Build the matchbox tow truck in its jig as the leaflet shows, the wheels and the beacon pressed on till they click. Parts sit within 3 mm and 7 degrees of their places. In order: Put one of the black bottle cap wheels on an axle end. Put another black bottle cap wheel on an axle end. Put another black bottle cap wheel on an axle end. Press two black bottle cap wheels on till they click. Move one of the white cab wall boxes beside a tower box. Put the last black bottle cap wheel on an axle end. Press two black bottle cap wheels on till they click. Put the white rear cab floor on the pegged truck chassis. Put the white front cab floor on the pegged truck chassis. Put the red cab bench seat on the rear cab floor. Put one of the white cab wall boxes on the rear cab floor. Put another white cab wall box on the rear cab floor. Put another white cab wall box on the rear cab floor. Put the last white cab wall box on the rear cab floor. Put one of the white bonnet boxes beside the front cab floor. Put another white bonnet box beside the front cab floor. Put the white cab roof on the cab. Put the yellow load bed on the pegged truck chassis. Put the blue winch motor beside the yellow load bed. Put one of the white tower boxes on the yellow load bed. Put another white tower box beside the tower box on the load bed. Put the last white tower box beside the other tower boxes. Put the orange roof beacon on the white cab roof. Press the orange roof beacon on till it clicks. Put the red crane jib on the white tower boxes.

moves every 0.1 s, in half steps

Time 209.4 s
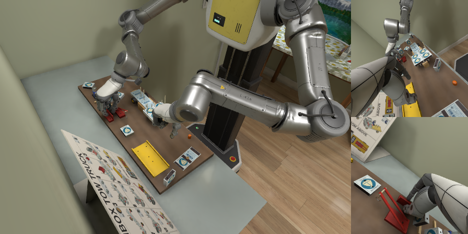C545 R438657413495600495425493434007t516534635i517567635m506548580r489543572e451601522 L501635372500600500568500427027t514480634i517420635m507453580r489457571e603590346

hold
hold
R502498501
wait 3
R502498501
hold
hold
R502498501500498500500t501503500i500499500
R502500501t501506500i500495500
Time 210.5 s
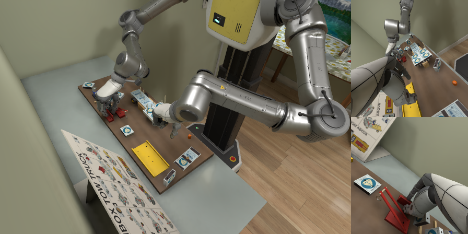C545 R438657413495600495426493433006t516535635i517566635m506548580r489543572e452601522 L501635372500600500568500427027t514480634i517420635m507453580r489457571e603590346

R500500503t501506500
Rt501506500i500495500
Rt501506500i501495500
Rt501505500i501495500
Rt500502499i500497499
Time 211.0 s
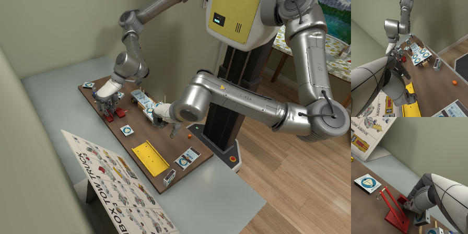C545 R438658413495600495426493433000t517542635i518560636m506547580r489543572e452601522 L501635372500600500568500427027t514480634i517420635m507453580r489457571e603590346

Rt501508497i501493497m500500499r500500498
Rt501514494i502487494m500500496r500500497
Rt502518493i503483493r500500497
Rt502517493m500500497r500500497
R502496501t502516494m500500497r500500497
